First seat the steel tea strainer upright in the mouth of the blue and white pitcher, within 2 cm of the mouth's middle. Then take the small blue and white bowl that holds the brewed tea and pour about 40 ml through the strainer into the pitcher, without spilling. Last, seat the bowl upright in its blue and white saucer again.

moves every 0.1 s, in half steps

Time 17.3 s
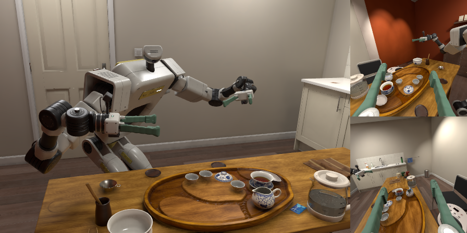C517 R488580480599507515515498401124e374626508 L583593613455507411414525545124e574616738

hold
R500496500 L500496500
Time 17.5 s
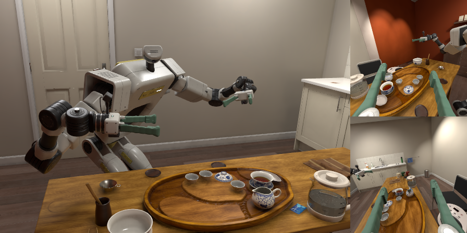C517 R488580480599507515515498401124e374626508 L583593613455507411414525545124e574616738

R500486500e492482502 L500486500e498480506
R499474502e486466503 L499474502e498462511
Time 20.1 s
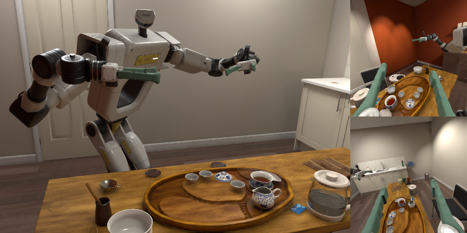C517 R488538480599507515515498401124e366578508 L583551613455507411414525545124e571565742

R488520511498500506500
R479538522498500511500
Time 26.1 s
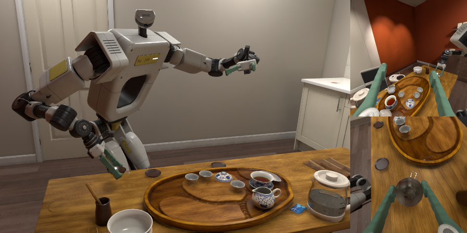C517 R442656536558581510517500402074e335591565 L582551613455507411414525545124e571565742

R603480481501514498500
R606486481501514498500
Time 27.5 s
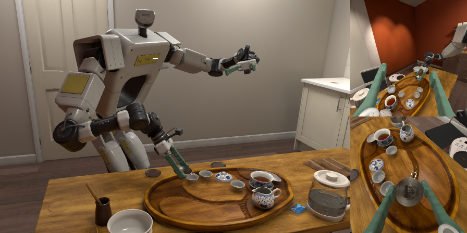C517 R517648522558581491484500401074e400606515 L582551613455507411414525545124e571565742

R605492482500512500500e611490479
R606492481500512500500e607474474
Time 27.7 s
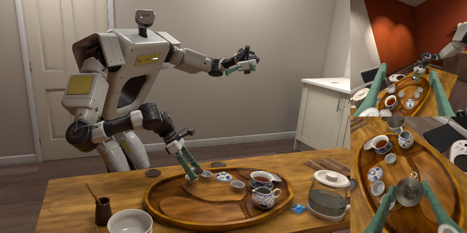C517 R528647520557581488479500402074e412606513 L583551613455507411414525545124e571565742

R605492478498514499500e603486496
R606494481498512499500
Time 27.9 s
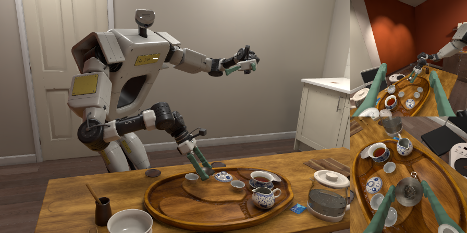C517 R540646518557581485474500403074e424604512 L583551613455507411414525545124e571565742

R605494482498512499500
R605494482498514499500
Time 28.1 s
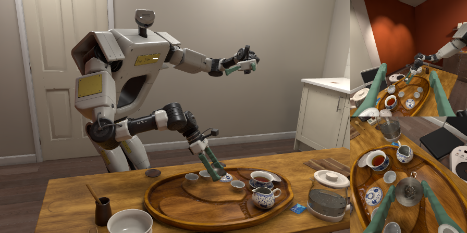C517 R552645516556581482470500405074e435603514 L583551613455507411414525545124e571565742

R603494481498512499500
R597494482501512498500
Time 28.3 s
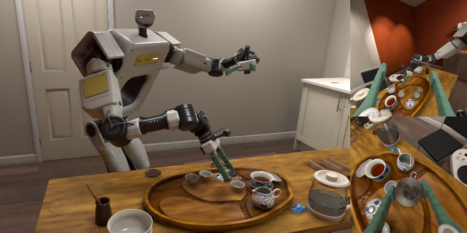C517 R563645514555581480466500406074e446601517 L583551613455507411414525545124e571565742

R585494484501510498500
R565496488498508499500
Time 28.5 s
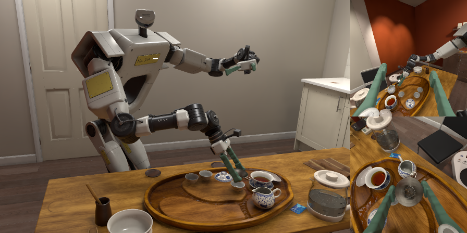C517 R572644512554581478463500407074e454598519 L583551613455507411414525545124e571565742

R540498493
R517500496499502497500
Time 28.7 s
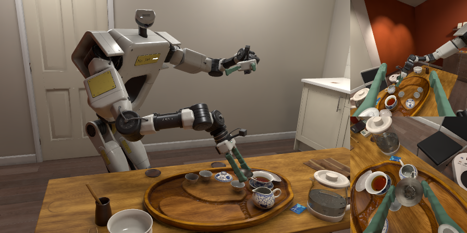C517 R576644511554581477461499408074e459596520 L583551613455507411414525545124e571565742

hold
hold
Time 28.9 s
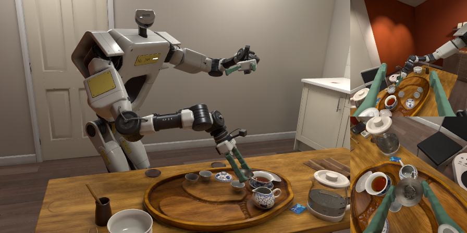C517 R576644511554581477461500408074e459596520 L583551613455507411414525545124e571565742

hold
hold
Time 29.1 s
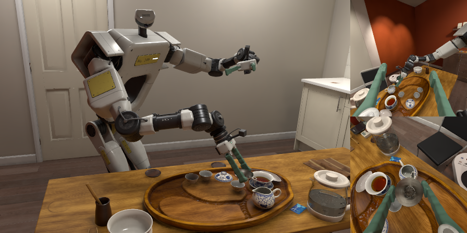C517 R576644511554581477461500408074e458596520 L583551613455507411414525545124e571565742

R517502492
R537502484
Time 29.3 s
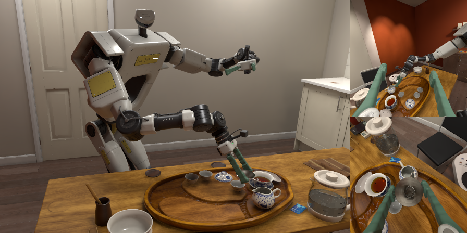C517 R578644510554581477461500408074e459596520 L582551613455507411414525545124e571565742

R556500477500502500500
R566502472
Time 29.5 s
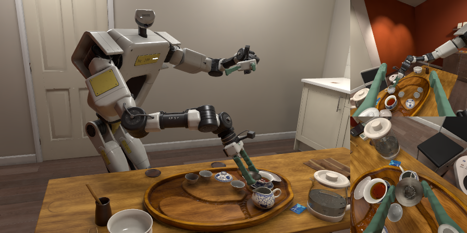C517 R585645507554581477461500408074e464592521 L582551613455507411414525545124e571565742

R566510472
R557522478
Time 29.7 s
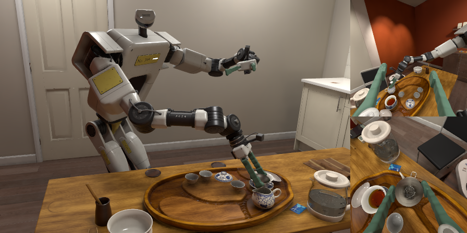C517 R592646504554581477461500408074e471588523 L583551613455507411414525545124e571565742

R536530485
R518534490
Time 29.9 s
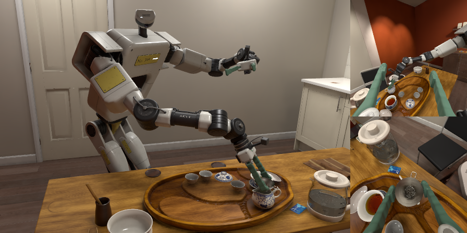C517 R595650503554581477460500408074e475585525 L583551613455507411414525545124e571565742

R505534496
R500528500500500500500
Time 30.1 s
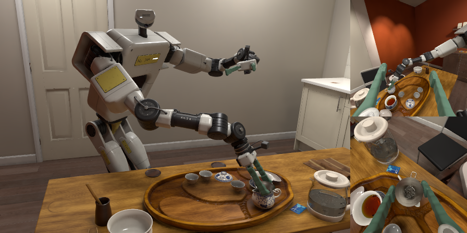C517 R595653502554581477460500408074e476585526 L583551613455507411414525545124e571565742

R501516503
R502506501
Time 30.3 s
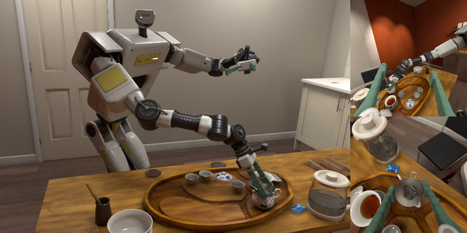C517 R596655502554581477460500408074e476586527 L583551613455507411414525545124e571565742

hold
hold
R500498500500500500522
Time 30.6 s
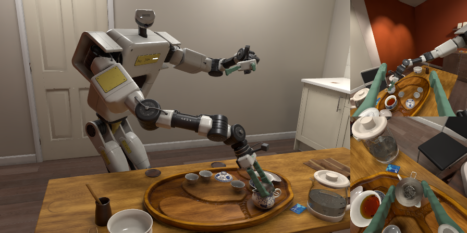C517 R596655502554581477460500408074e477586527 L583551613455507411414525545124e571565742

hold
hold
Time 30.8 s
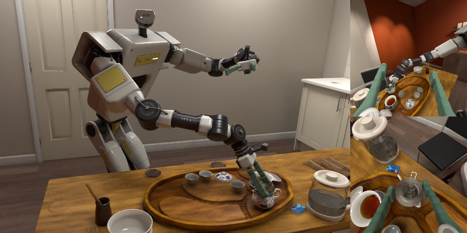C517 R596655502554581477460500408085e477586527 L583551613455507411414525545124e571565742

R500498500
hold
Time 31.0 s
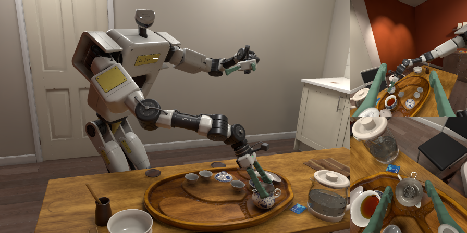C517 R596654502554581477460500408096e477586527 L583551613455507411414525545124e571565742

hold
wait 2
R497482501e494504498
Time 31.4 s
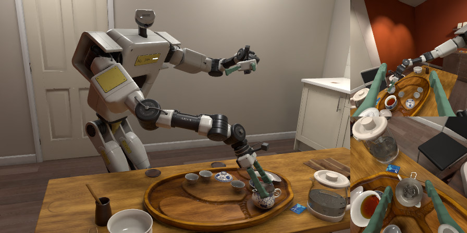C517 R596654502554581477460500408096e477586527 L583551613455507411414525545124e571565742

R496462502500498500528
R496444514
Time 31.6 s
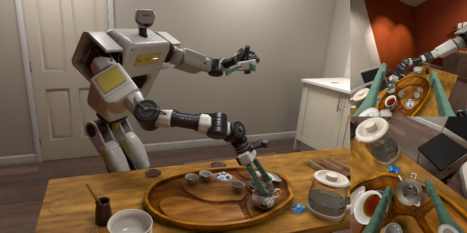C517 R595652503554581477461500408096e475586526 L583551613455507411414525545124e571565742

R499438531500496500500
R505458558500492500500
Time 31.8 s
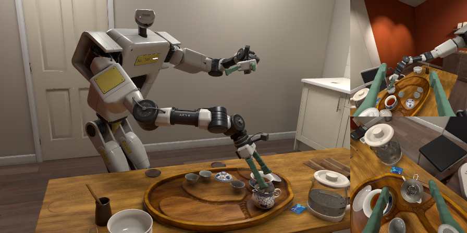C517 R595643506555581478462500407122e475585525 L582551613455507411414525545124e571565742

R511484581500488500500
R514502595500486500500
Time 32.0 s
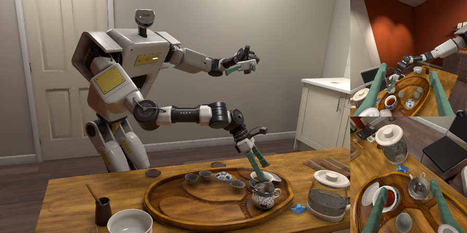C517 R596641514556581480466500406124e476586527 L582551613455507411414525545124e571565742

R515508594499484497500
R513516587499486497500
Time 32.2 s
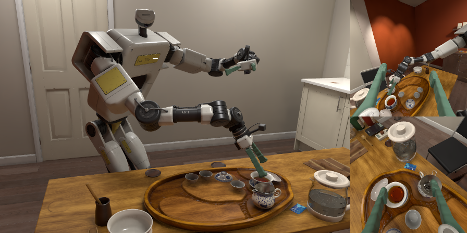C517 R598642525557580483472500404124e476588529 L583551613455507411414525545124e571565742

R510518576500490500500e508520529
R510516559500492500500
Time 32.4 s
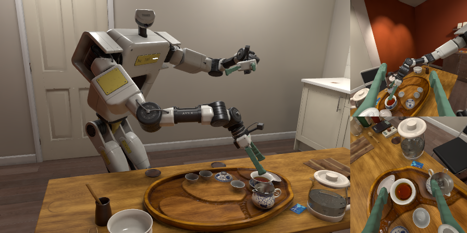C517 R599644533558580485475500403124e477590532 L582551613455507411414525545124e571565742

R507516540
R503510521501498498500
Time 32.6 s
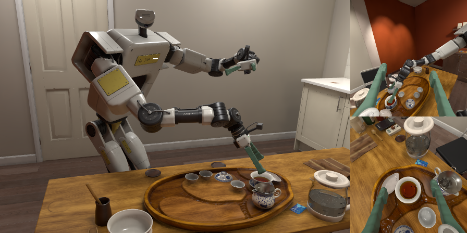C517 R600646538559580486477499403124e478591534 L583551613455507411414525545124e571565742

hold
hold
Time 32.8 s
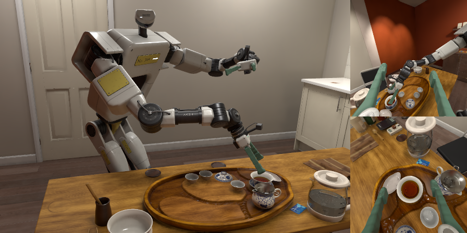C517 R600646539559580486478500403124e478592534 L583551613455507411414525545124e571565742

hold
hold
hold
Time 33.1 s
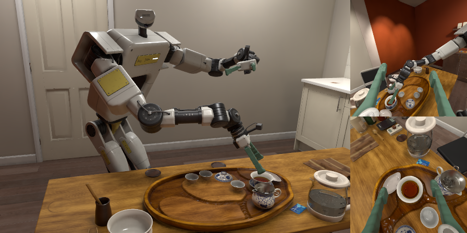C517 R600646539559580486478500403124e478592534 L583551613455507411414525545124e571565743

R506518499
R511538498
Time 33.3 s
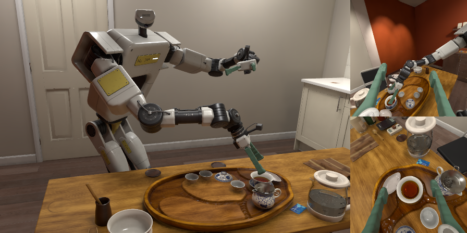C517 R600646539559579486478500403124e478592534 L583551613455507411414525545124e571565743

R514552497
R514554497
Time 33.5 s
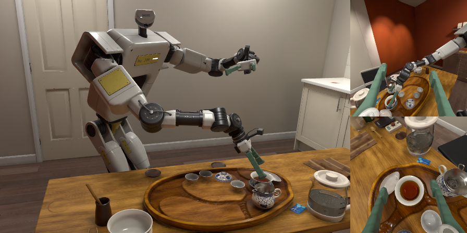C517 R602653538559580486478500403124e479592536 L583551613455507411414525545124e571565742

R513548499499498502500
R510538499
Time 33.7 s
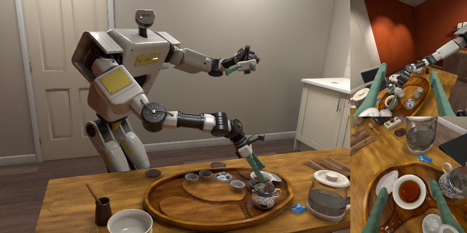C517 R603659538558580487478500402124e481591538 L583551613455507411414525545124e571565742

R506524499500500500500
R502516501
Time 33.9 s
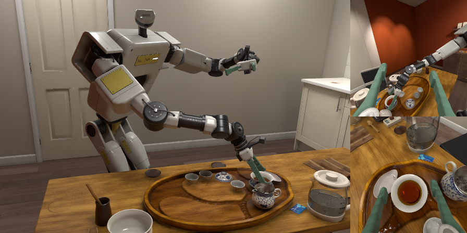C517 R604662538558580487478500402124e482591539 L583551613455507411414525545124e571565742

hold
R500502500
